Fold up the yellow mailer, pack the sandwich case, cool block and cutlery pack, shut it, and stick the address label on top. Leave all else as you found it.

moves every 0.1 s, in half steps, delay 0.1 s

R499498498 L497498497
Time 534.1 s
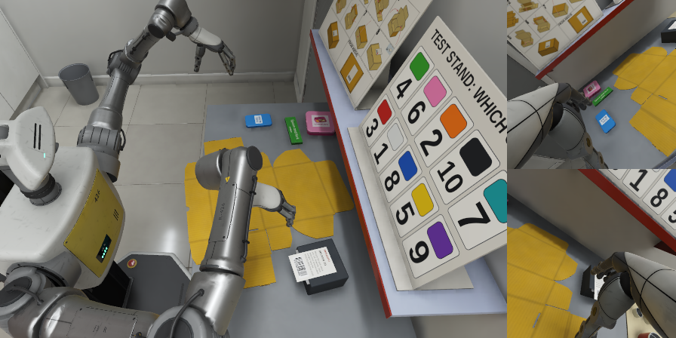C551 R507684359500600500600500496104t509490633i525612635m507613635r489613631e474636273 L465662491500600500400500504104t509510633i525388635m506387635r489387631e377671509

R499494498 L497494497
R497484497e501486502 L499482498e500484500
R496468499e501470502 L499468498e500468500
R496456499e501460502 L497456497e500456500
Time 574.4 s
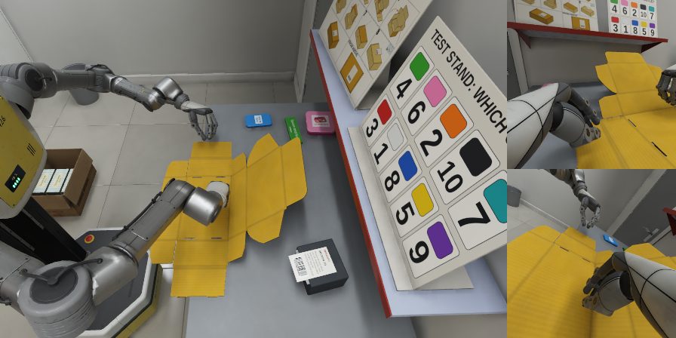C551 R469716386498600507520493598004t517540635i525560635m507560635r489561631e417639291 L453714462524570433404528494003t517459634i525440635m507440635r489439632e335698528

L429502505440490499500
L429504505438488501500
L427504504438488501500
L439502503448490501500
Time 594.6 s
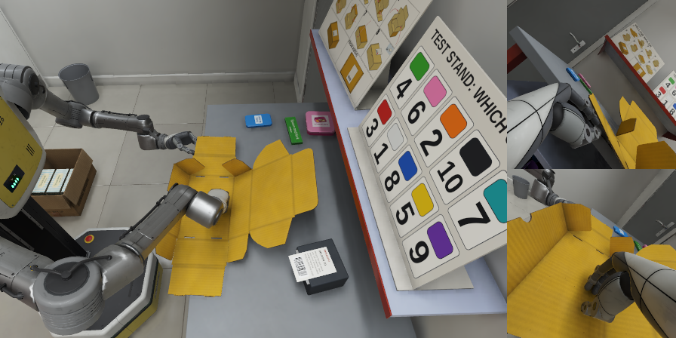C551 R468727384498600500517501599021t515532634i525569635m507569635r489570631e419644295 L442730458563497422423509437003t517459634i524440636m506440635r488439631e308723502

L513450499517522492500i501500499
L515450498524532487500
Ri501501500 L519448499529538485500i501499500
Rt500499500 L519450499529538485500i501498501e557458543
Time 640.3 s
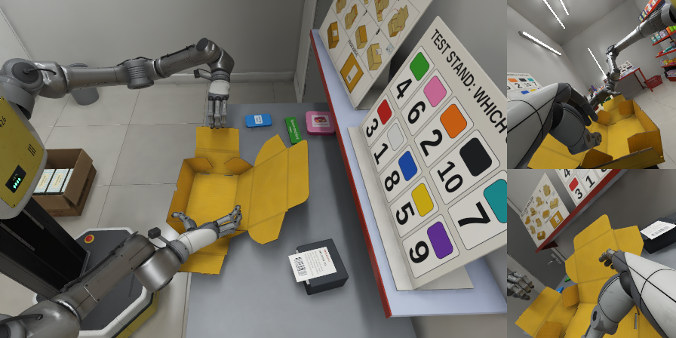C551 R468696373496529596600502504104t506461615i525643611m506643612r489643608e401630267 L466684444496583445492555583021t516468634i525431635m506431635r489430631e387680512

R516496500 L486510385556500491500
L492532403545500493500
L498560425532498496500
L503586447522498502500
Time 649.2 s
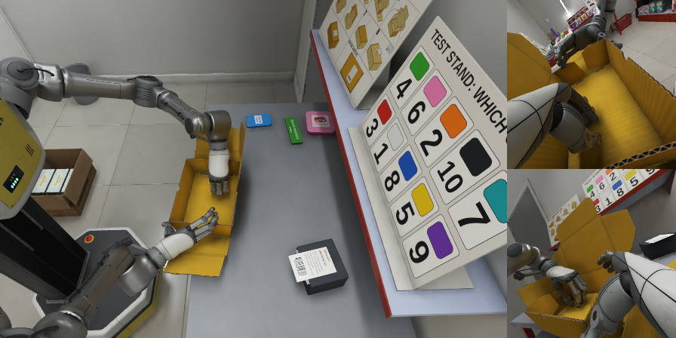C551 R449712376510533594594467501104t506464618i525636618m506637617r491634617e400649267 L467727413497600501491499600019t516467634i525433635m506430635r489430631e401684490

hold
Rt500500499 L499494506t499508501i500493501m500494504r500498500
L499466506t498512500i500489500m500490503r500495500
Ri500501500 L498442501t499507500m500489502r500494500
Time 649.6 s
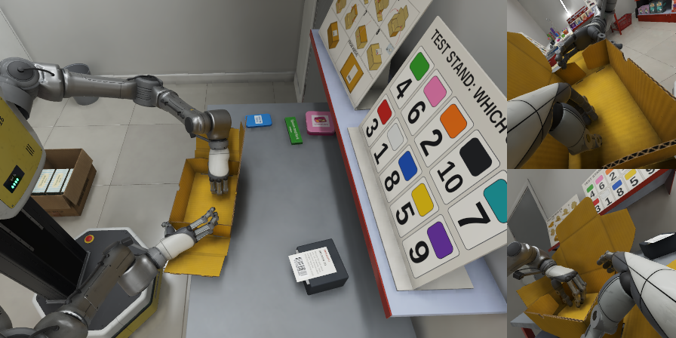C551 R450712376510533594594467501104t506462616i525636618m506637617r492633618e400649267 L467726413497600501491498600030t515473635i525428636m506426638r489429631e401684491

R496500501r497498501 L496426501t500501500i500498500m500498498
L493418502494502499500m500503497
Rt500499499i500503496m500503497r498505495 L490412506484504498500t500497500r500499500
Rr498509492 L487404509476508496500
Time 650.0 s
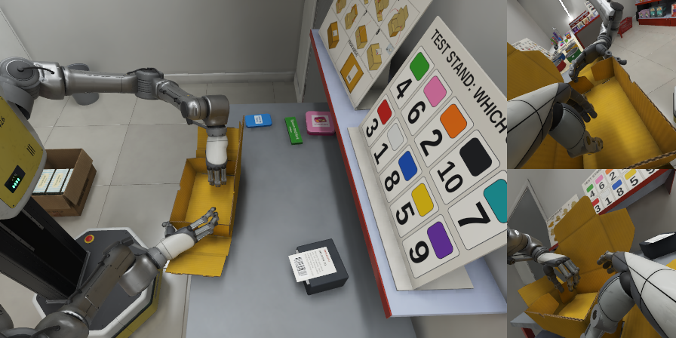C551 R450712376510533594594467501104t506463616i525637617m506638617r491634617e400649267 L466707413498600496492504600036t514476635i525424636m506423635r489424631e402676495

L488402515472508495500m500501500
L491418537468506498500
Rt500499499 L494438563463502501500
L503462587458500504500
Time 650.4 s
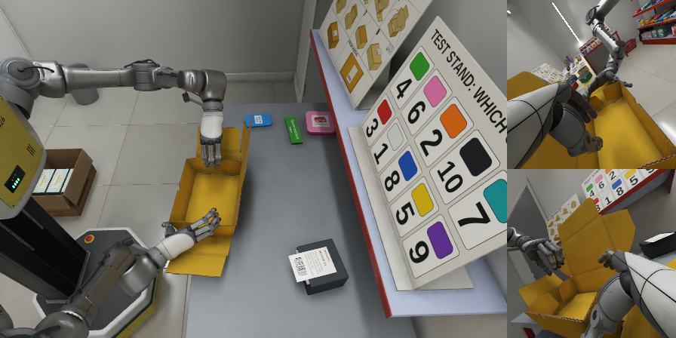C551 R450713376510533594595467501104t506463616i525640614m506640614r490642610e400649267 L465691418500597477497523597034t514475635i525424636m506424635r489423631e400674500

L508478605457498508500
L508486614457496508500
Rt500501500i500496504m500497504r499494505 L508486614457496508500
Rt500501501r499489510 L507492611459498508500
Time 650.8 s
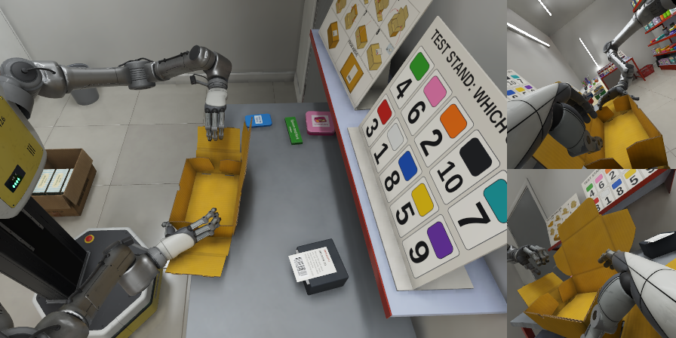C551 R450713376510533594595467501104t506463616i525640614m506640614r490642610e400649267 L466685439498585448494552585034t514475635i525424636m506424635r489423631e390679509

L508502607465498508500
L509518603480498505500e499494506
Rr498497502 L507536597493500502500e507484506
L506554576
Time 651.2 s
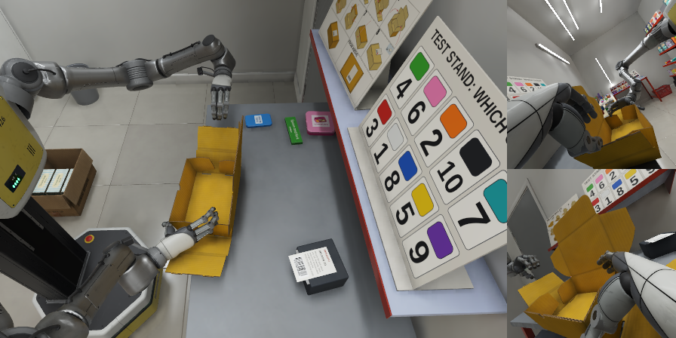C551 R450713376510533594594467501104t506463617i525636618m506637618r491632619e400649267 L468686461496572431490568572034t514475635i525424636m506424635r489423631e386682512

L504570550
L499582518
L496582491
L494556467
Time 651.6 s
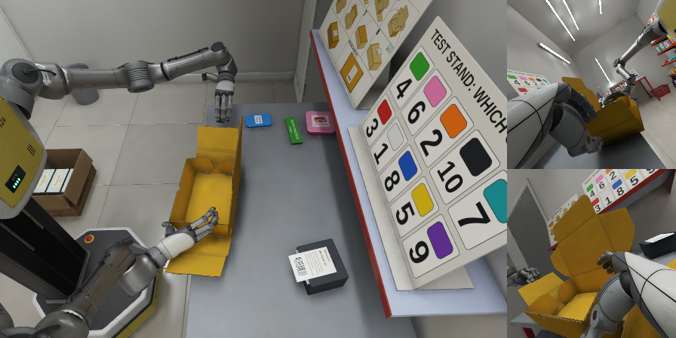C551 R450713376510533594594467501104t506463617i525636618m506637618r491632619e400649267 L469701470495572431490569572034t514475635i525424636m506424635r489423631e387683510

L493526453
L494506466
hold
Rt500499499i500502499m500502498r498502499
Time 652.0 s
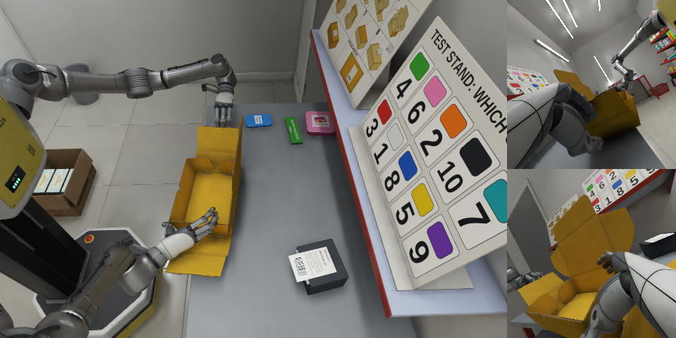C551 R450713376510533594594467501104t506463617i525636618m506637618r491632619e400649267 L468707463495572431490568573034t514475635i525424636m506424635r489423631e386688508

Rt500501500i500500501m500499500r498499501
hold
R500498500m500499501
R502498500
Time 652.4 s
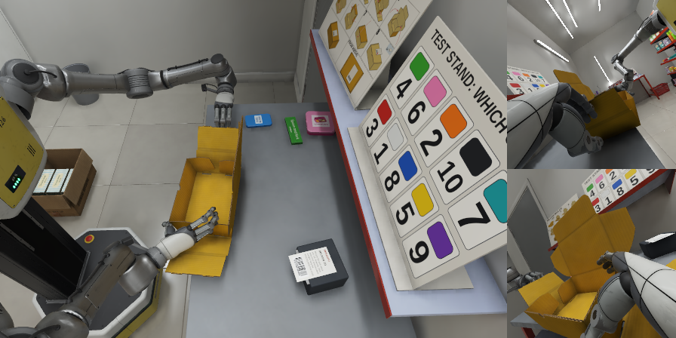C551 R450713376510533594594467501104t506464617i525636619m506636618r491632619e400649267 L468707463495572431490568572034t514475635i525424636m506424635r489423631e386688508

R504496499
R504496499
hold
hold
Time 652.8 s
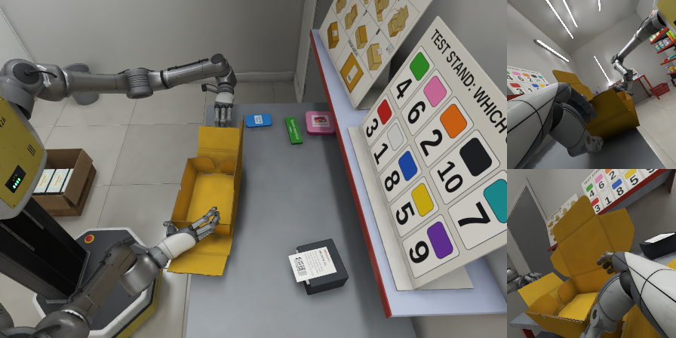C551 R451712376510533594595467501104t506464617i525636619m506637618r490632619e400649267 L468707463495572431490568572034t514475635i525424636m506424635r489423631e386688508

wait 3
R497500497
hold
Rt500497498i500504495m500504496r499506494
Rr499509491
hold
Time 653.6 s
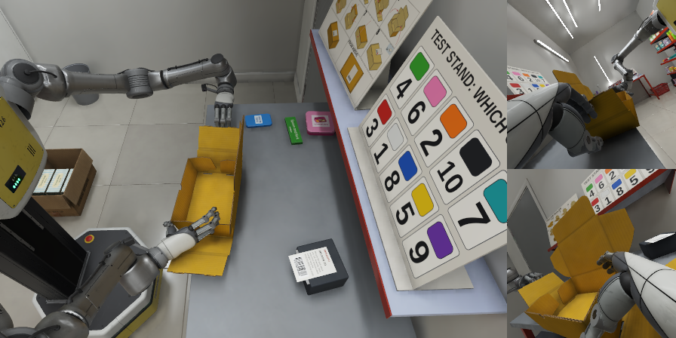C551 R451712376510533594595467501104t506464617i525636618m506638617r490633618e400649267 L468707463495572431490568572034t514475635i525424636m506424635r489423631e386688508

R498498500
hold
hold
L503484480497502497500
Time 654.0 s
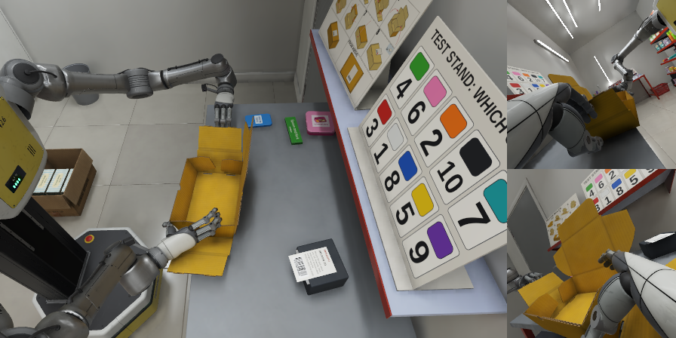C551 R451712376510533594595468501104t506462615i525640614m506641614r490641610e400649267 L468707463495572431490568572034t514475635i525424636m506424635r489423631e386688508

L508470461493504496500
L507466448493506494500e521494481
L501472447493506494500e517496484
L497476446495506495500e513502481
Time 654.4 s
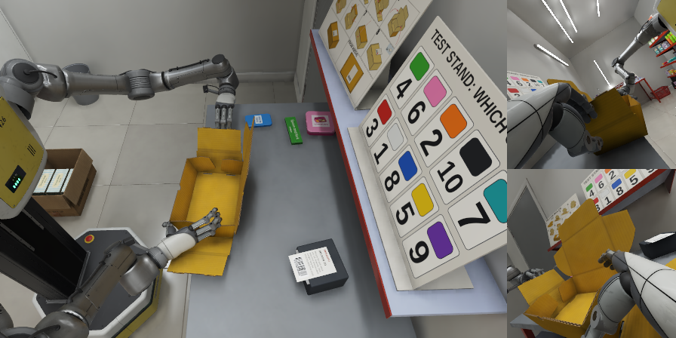C551 R451712376510533594595468501104t506462615i525640614m506641614r490641610e400649267 L470703456495570429494571570034t514475635i525424636m506424635r489423631e388688505

L495476445498506493500
L496480443500506492500
L495484445502506492500
L496490466501504494500
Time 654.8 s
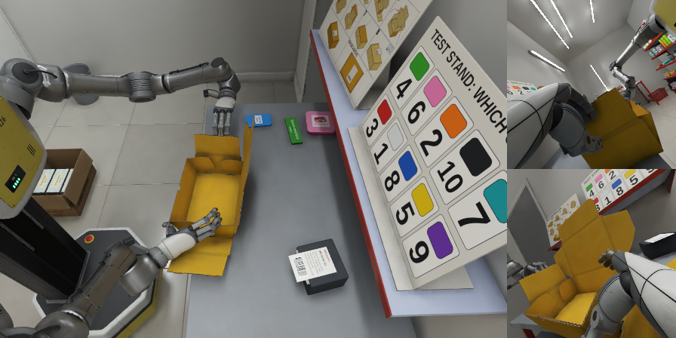C551 R451712376510533594595468501104t506462615i525640614m506641614r490641610e400649267 L469698443495569428502572569034t514475635i525424636m506424635r489423631e390690501

L497496489
hold
hold
R498500501502502500500t500504503i500494506m500494505r499489511 L497498497
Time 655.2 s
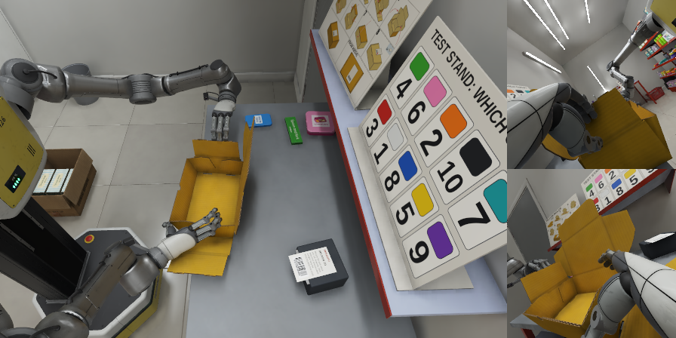C551 R451712376510533594595468501104t506462615i525640614m506641614r490641610e400649267 L469697440495570428504572570034t514475635i525424636m506424635r489423631e391690501

R498504501t500507505i500492507m500493506 L496498493
R496504499501502502500t500507505
R495502495503502505500t499505503
R496502493503502505500t499504502i500498501
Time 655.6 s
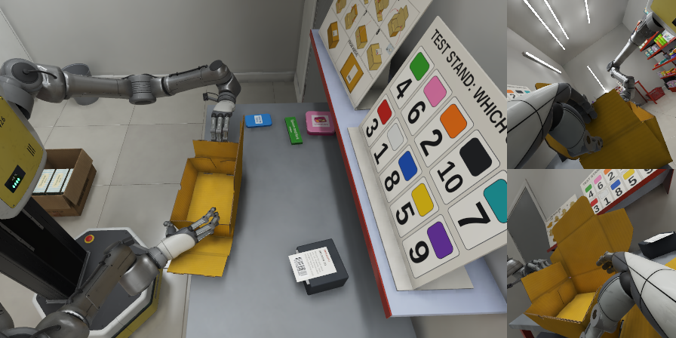C551 R450713376511532594595468500104t506466619i525633620m506634620r491632619e400649267 L469697439495570428504572569034t514475635i525424636m506424635r489423631e390690500

R498504493503502505500t499503502i500498501m500499501r498498502
R500502494t499505503i500497502m500497502r497496502
R504502493504500501500t499503502m500498502
R506502493502500499500t499503501m500498501r496497502
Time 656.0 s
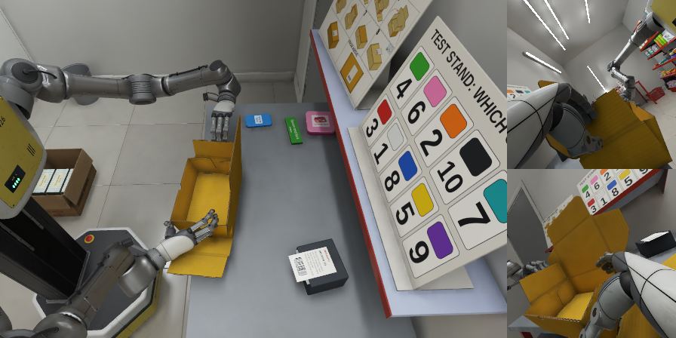C551 R450712374512531594595469498104t507471622i525629622m506632621r492630621e399650266 L469697439495570428504572569034t514475635i525424636m506424635r489423631e391690500

R506502493502500499500t499502501i500499501m500499501r497498502
R503500495t499502501e501504502
Rt499502501e503498503
Rt499502501i500499501
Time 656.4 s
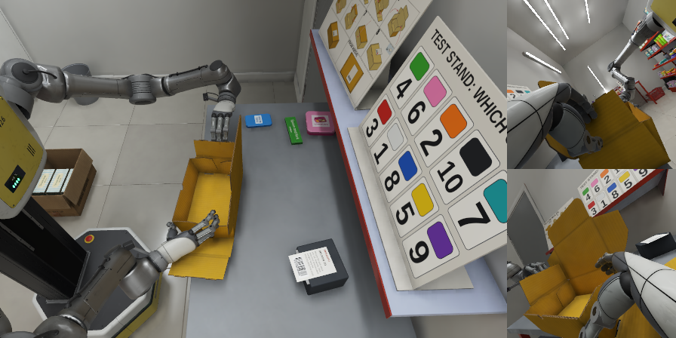C551 R451713373512530595594467498104t507472623i525628623m506631622r492628622e399651266 L469697439495570428504572569034t514475635i525424636m506424635r489423631e391690500

Rt499502501r497498501
Rt499502501m500499501 L498498500
Rt499501501
R498500500502500507500t499501501r497498502
R498502500503500513500t499501501
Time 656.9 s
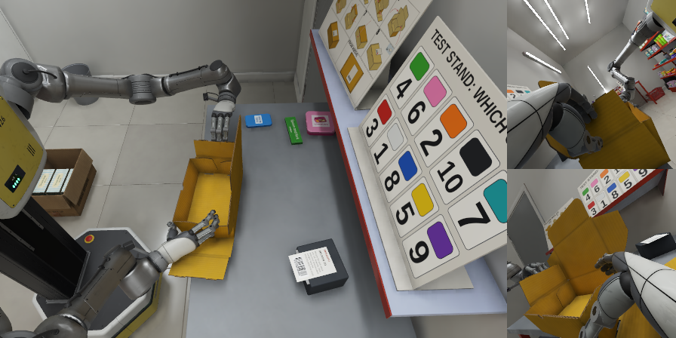C551 R452712373512529595594467498104t507473624i525627624m506630623r492628622e399650266 L469697439495570428504572569034t514475635i525424636m506424635r489423631e391690500

R499502498t499501501m500499500
Rt499501500i500498501r496497502
Rt499502501i500496503m500496502r495495503
R498504500t499505502i500495503m500496503r495494504
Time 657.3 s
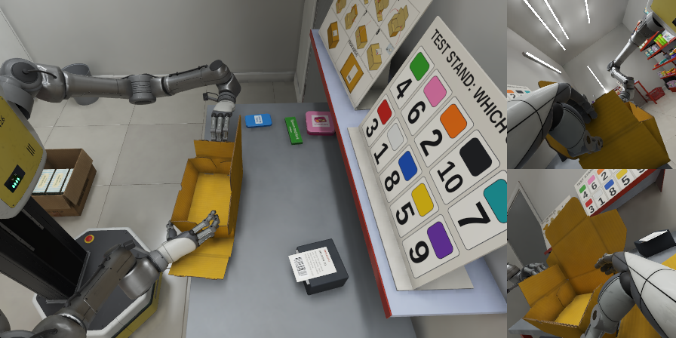C551 R452712373511529595596471498104t507477627i525627624m507629623r493628622e399649266 L469697439495570428504572569034t514475635i525424636m506424635r489423631e391690500

Rt499506503i500496503m499496503
Rt499506502i500496502m499497502
R498498500500500500500t499506502i500496502m499497501r495495503
Rt499506502
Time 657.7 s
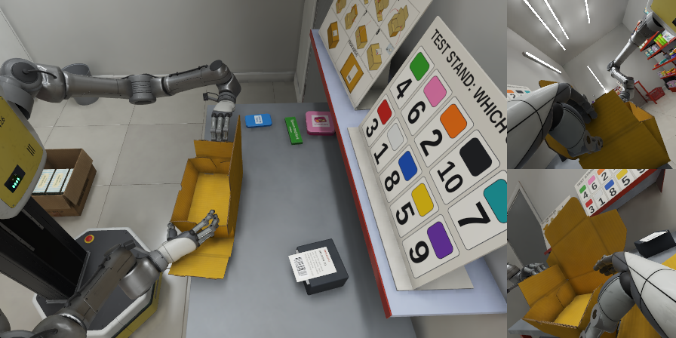C551 R452712373511529595596471498104t508481629i525621628m507625626r493626624e399649266 L469697439495570428504572569034t514475635i525424636m506424635r489423631e391690500

Rt498506501i500498501m500498501
Rt498505501
Rt498504501i500499501m500499501r497496502 Lm500499500
Rt499507501i500495503m500495503r497493504
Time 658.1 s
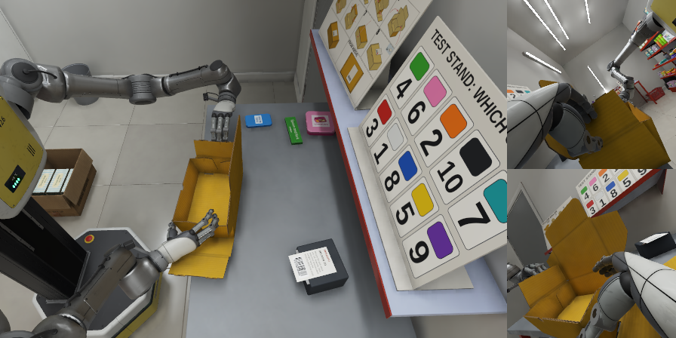C551 R452712373512530595595469498104t508487631i525618630m507623628r491624625e399649265 L469697439495570428504572569034t514475635i525424636m506424635r489423631e391690500

Rt499507501m500495503r497492505
Rt499507500i500495502m500495503r497492504
R498504500501500504500t498505500i500497501m500497502r497492504
R498508500502500509500t498504500i500497501
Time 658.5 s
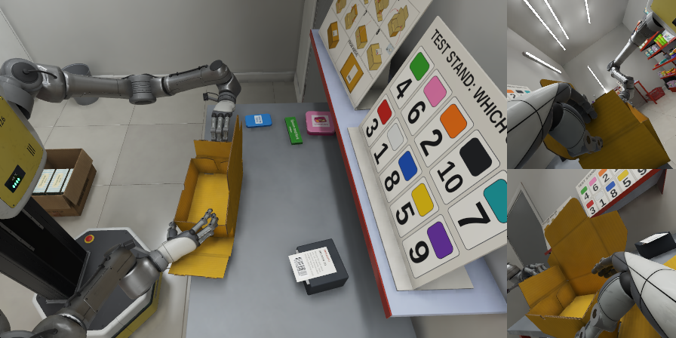C551 R452711373512530595595469498104t509492632i525613632m507618631r492621628e399649265 L469697439495570428504572569034t514475635i525424636m506424635r489423631e391690500

R498512501503500511500t498503501m500498501
Rt499506502i500495503m500494503r496492503
R498510500t499502502i500497503m499495503r495488503
Rt499499501i500500502m499497502
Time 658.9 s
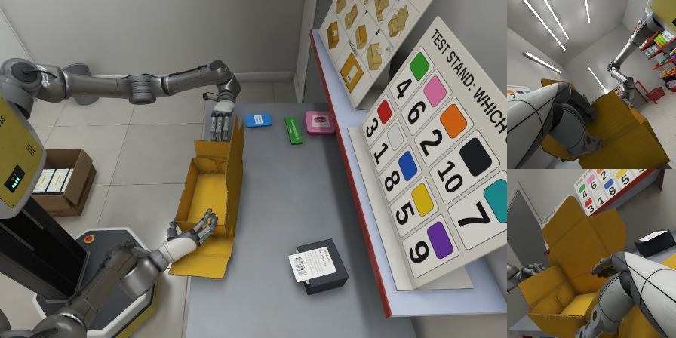C551 R452712373511529595596471498100t510495633i525609635m508614633r494620628e399649266 L469697439495570428504572569034t514475635i525424636m506424635r489423631e391690500

Rt499497500i500502500
Rt499498499m499501500r495491503 L501500496
R498510500t499498499i500502499r495494503 L506502485503504497500
R500510498t499497499i500504498m498503499r495497502 L506506475504506493500
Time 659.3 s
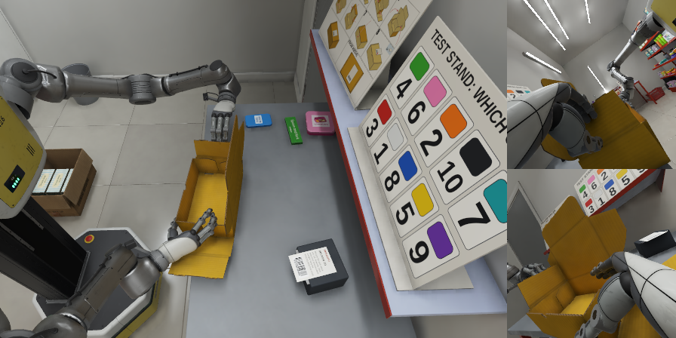C551 R452712373511529595596471498103t509492633i525610636m508612635r494617628e399649266 L469697439495569428504572569034t514475635i525424636m506424635r489423631e391690500

R500508498t499496499i500505498r495499502 L503510472506504491500
R500508498 L500514475508502492500
Rt500498500r493497502 L498516475510500492500
Rr492495502 L496520476511498490500i501499500
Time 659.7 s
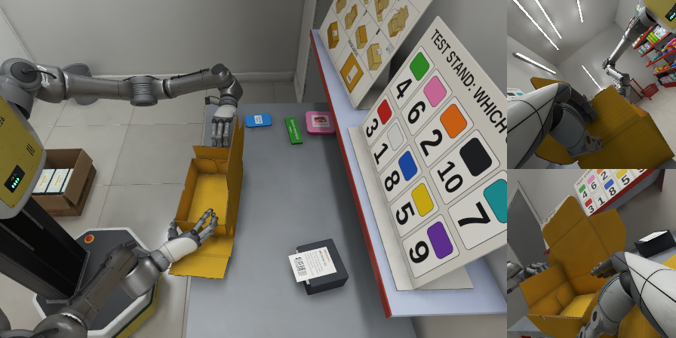C551 R453712373511529595596471498104t509488631i524610635m508614634r495619628e399649266 L470699434497573431510569572034t514475635i524425636m506424635r489423631e393690497

Rr492494502 L495522478514498487500
Rr491494503 L497520481516498485500
Rt500502500r490494503 L496520484520498485500
Rm499501500r490493503 L497520487523496483500
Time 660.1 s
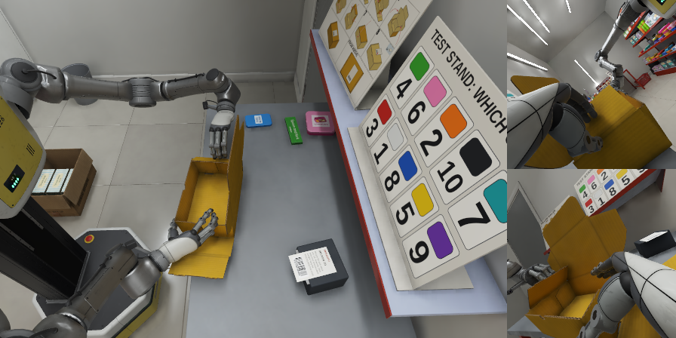C551 R453712373511529595596471498104t508485631i524611635m508614634r494619628e399649266 L470704430504579439515560578035t514475635i525423636m506424635r489423631e392692497

R500510500t500502500r489492503 L496520491523496483500i500502499
Rr488492503 L495518495522494485500i499503499
Rr488492503 L497518495520494485500i499504499
Rr489492503 L497518497520494485500i499505499
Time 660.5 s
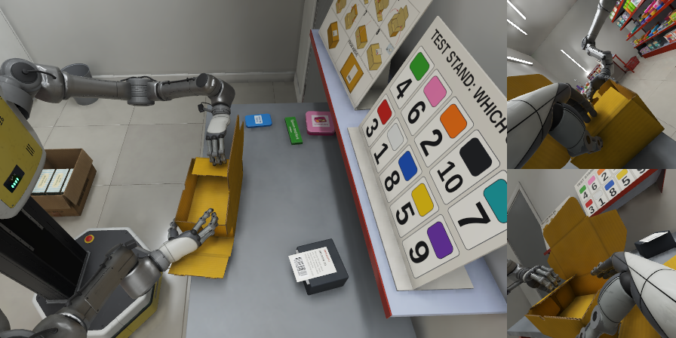C551 R453712373512529595595470498104t509487631i524611635m507615634r493617629e400649266 L470708428516587452519545587036t514475635i525421635m506424635r489423631e389692500

Rr489492503 L496520499521494483500i499506499
Rr488492503 L498522501521492481500i500506500
Rr488492503 L497522503521492481500i500506500
Rr487492503 L497522503521490481500i500505500
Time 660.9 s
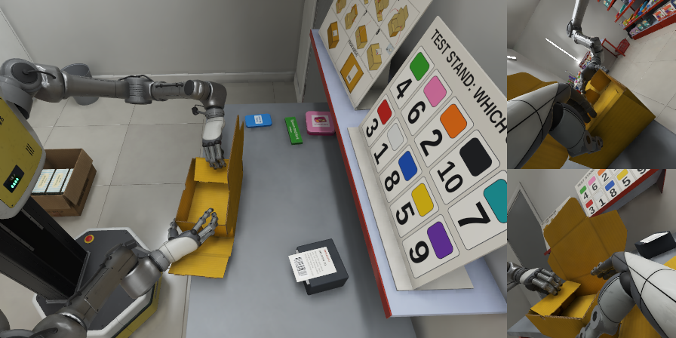C551 R453711373512529595595470498104t509488631i524611635m507615634r492617629e400649266 L469711428531590468519527594035t514475635i525423635m506424635r489423631e386693503

Rr487492503 L497530503521490489500
Rr487491503 L500538502521492497500i500505499
Rr486491503 L504544501521492499500
L503548503520492501500i500508499m500501500
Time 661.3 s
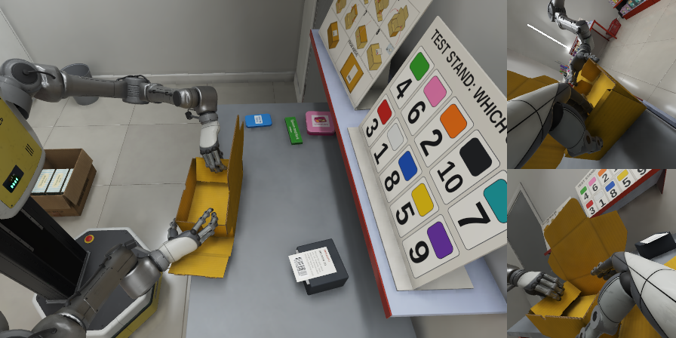C551 R453711373512529595595469498104t509488631i524611635m507615634r491616630e400649266 L469715428538591481515514598036t514475635i524421636m506423635r489423631e385694504

L504548507516494508500i500510499
Rr487491503 L505544512512496511500i501512499
Rr487491502 L504536516508498508500i501514499m500505500
Li501516498m500507499
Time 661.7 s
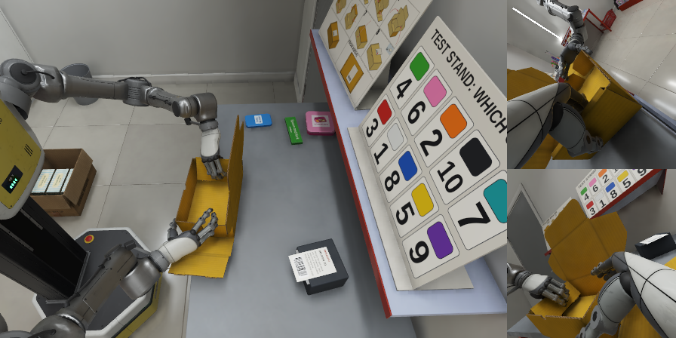C551 R453711373512529595595469498104t509488631i524611635m507615634r489616630e400649266 L469721427535593490511506599040t514475635i524417636m506419636r489423631e386694502

Lt500496499i500507499m500503499r500502500
Lt501491498m500504499
Rt500501501i500499500m500498501r494495502 L503522513t501487497i500509499m500505499
Rt500503502m500496501r498495502 L500506500t501483495i500514498m501508498r500503499
